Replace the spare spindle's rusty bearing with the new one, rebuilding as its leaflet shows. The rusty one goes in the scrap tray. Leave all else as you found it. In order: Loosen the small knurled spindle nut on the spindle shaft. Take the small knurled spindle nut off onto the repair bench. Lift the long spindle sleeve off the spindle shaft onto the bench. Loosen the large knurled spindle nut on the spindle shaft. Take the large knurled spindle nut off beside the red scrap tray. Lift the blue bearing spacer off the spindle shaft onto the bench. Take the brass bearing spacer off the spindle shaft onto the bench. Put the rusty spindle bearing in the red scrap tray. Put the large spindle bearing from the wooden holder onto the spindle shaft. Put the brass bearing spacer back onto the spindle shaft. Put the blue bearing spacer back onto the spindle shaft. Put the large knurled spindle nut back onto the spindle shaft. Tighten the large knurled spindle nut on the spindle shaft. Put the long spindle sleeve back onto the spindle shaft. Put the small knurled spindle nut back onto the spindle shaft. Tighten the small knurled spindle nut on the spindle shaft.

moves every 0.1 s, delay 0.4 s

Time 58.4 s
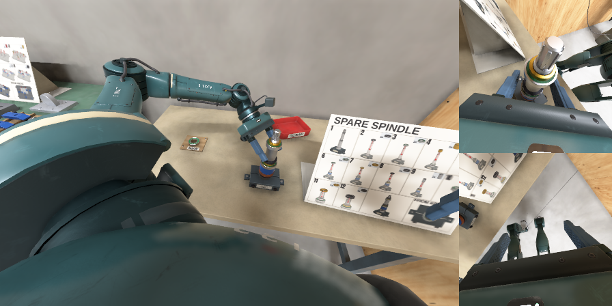C546 R592565268499600501569501427110e619521199 L536593339550562439423500436062e438540353 E546546

hold
hold
hold
L500495500
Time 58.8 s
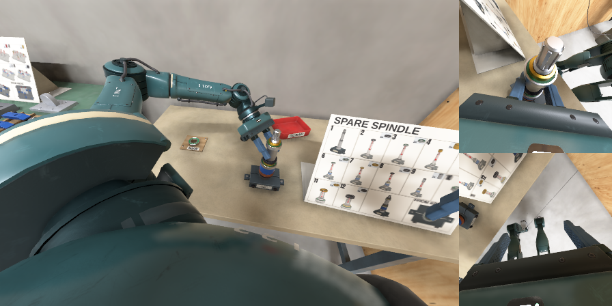C546 R592565268499600501569501427110e619521199 L537593339550562439423500436034e438540353 E546546

L500488500
L500475500
L500465500
L500456500e497487498
L500451500e498484498
L500453500
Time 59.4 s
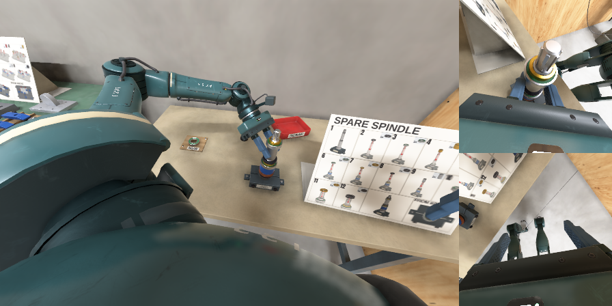C546 R592565268499600501569501427110e619521199 L536591339550562439423500436034e438540352 E546546

L500460500
L500472500
L500482500
L500492500
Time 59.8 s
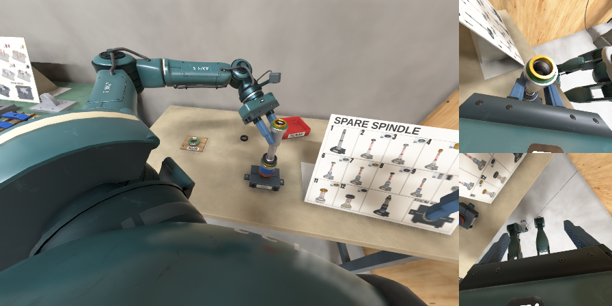C546 R592565268499600501569501427110e619521199 L536574339550562439423500436034e436535351 E546546

hold
hold
hold
L495499500
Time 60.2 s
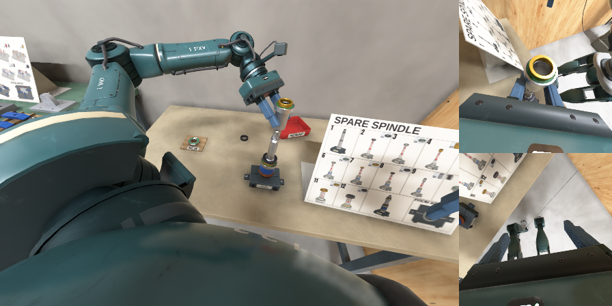C546 R593564268499600501569501427110e619521199 L536561339550562439423500436034e436532351 E546546

L488499499
L477500498
L467502496
L458508495
L454515495
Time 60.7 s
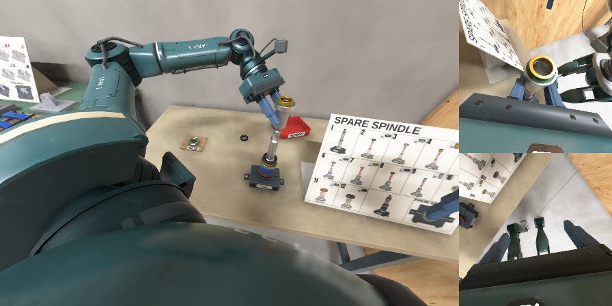C546 R592565268499600501569501427110e619521199 L536560339550562439423500436034e436532351 E546546

L455525495500501500500
L460532496
L465539496
L471543497
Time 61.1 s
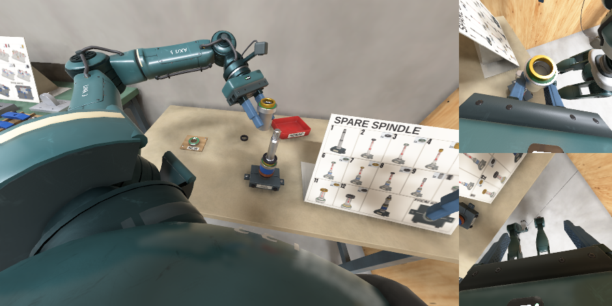C546 R592565268499600501569501427110e619521199 L523562338550562440423500436034e425536346 E546546

L477547497500500500500
L482549498
L486551499
L489551500
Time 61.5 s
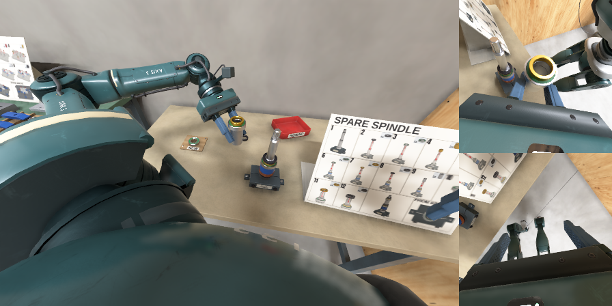C546 R593565268499600501569501427110e619521199 L506575336550562439423501437034e411542335 E546546

L493551500
L495550500
L496545500
L498536500
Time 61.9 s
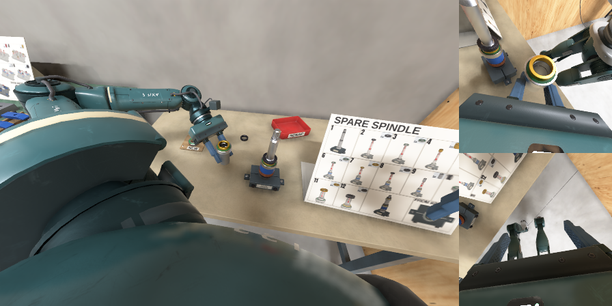C546 R593565268499600501569501427110e619521199 L498595335550562439423500437034e407543331 E546546

L499526500
L499517500
L500511500
L500508500
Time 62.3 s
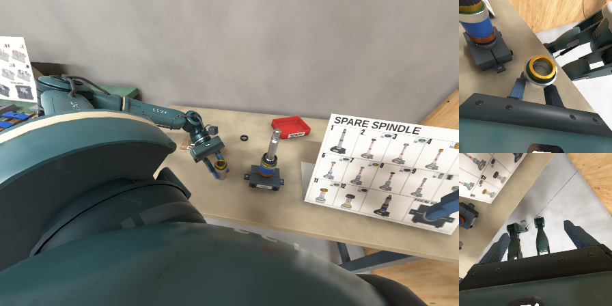C546 R592565268499600501569501427110e619521199 L495616335550561439422500437034e412543336 E546546

hold
hold
hold
L500502500500500500527
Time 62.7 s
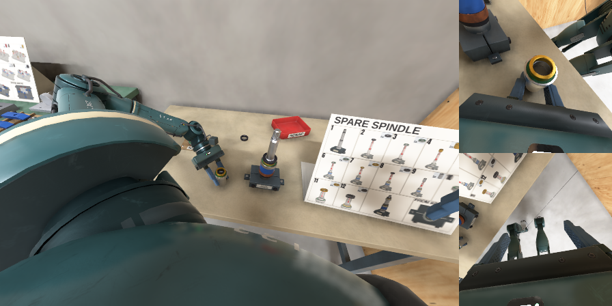C546 R592564268499600501569501427110e619521199 L495625335550562439422501437034e416544340 E546546

hold
hold
hold
L500500500
hold
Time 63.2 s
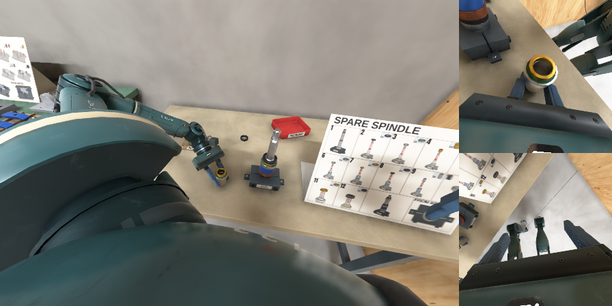C546 R592565268499600501569501427110e619521199 L495626335550561439422500437035e417544340 E546546

L499499501
L497495504501498500500
L493488509502496501500
L488478515503493503500
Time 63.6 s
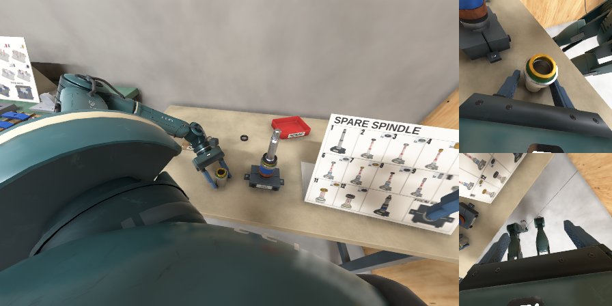C546 R592565268499600501569501427110e619521199 L495626335550561439422500437061e417545341 E546546

L484469520504491504500
L485464520504490505500
L489463517504489505500
L504469508504490504500
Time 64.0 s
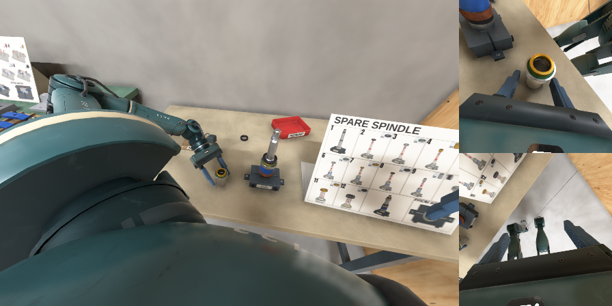C546 R592565268499600501569501427110e619521199 L493623338552563442425501434061e414544338 E546546

L519475500503491504500
L535480497503491505500
L545483497503489506500
L550485497503488506500
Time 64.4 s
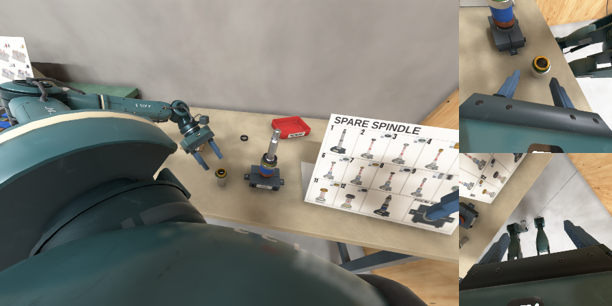C546 R593565268499600501569501427110e619521199 L488608345555570455436500423061e404542327 E546546

L551486497503488506500
L550488498503489505500
L547489499503490505500
L533492499502492504500
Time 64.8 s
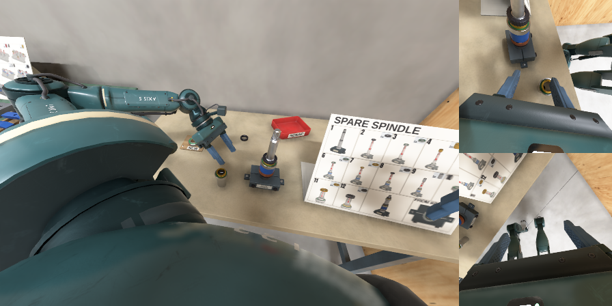C546 R592565268499600501569501427110e619521199 L503600344555576466448500415061e406542330 E546546

L520495499501495502500
L509498499500497501500
L505499500
hold
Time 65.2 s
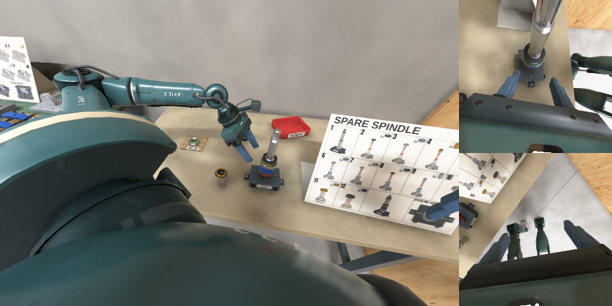C546 R592565268500600501569501427110e619521199 L524595343553582478461501408061e419542342 E546546

hold
hold
hold
hold
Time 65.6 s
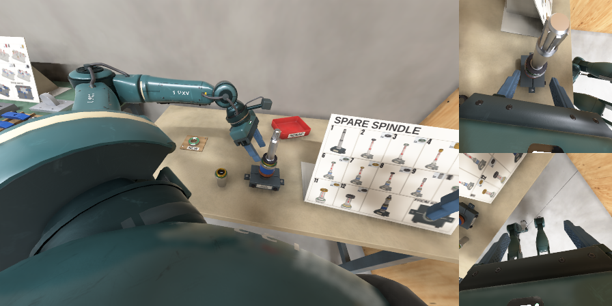C546 R592565268499600501569501427110e619521199 L528594343552583480465500406061e424542346 E546546

L505502498500506500500e507497505
Re500499500 L510504496500514500500e517496510
L517506493500524500500
L519506492501532500500
L516505492501541500500
L509503494500548500500
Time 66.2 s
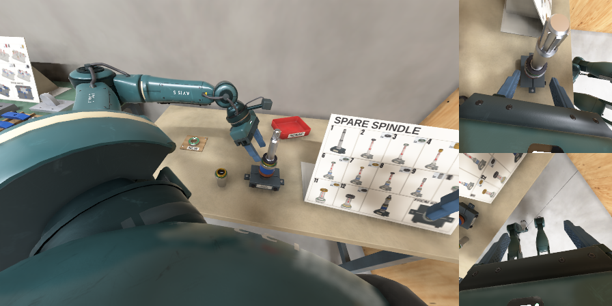C546 R593565268499600501569501427110e619521199 L528595343552583479462500408061e425542346 E546546

L503502496500554500500e554500514
L499500498500557500500
L497499500500559500500
L496500500500560500500
